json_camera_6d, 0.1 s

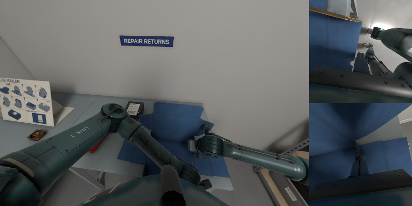R 210 235 543, 5 42 90, 99 9 -10, 2. L 94 380 429, 1 77 64, -15 63 -76, 0. Base. Head 7 40. Camera 579, 0 -76 -64
{"right": {"position": [0.210, 0.235, 0.543], "rotation": [0.125, -0.901, 0.416, 0.991, 0.091, -0.102], "gripper": 0.002}, "left": {"position": [0.094, 0.380, 0.429], "rotation": [0.988, 0.093, -0.122, -0.153, 0.634, -0.758], "gripper": 0.000}, "base": [0.000, 0.000, 0.000], "head": [0.119, 0.701]}

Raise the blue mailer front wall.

{"right": {"position": [0.211, 0.241, 0.549], "rotation": [0.127, -0.899, 0.419, 0.991, 0.093, -0.102], "gripper": 0.003}, "left": {"position": [0.096, 0.379, 0.442], "rotation": [0.988, 0.092, -0.122, -0.153, 0.633, -0.759], "gripper": 0.000}, "base": [0.000, 0.000, 0.000], "head": [0.119, 0.701]}
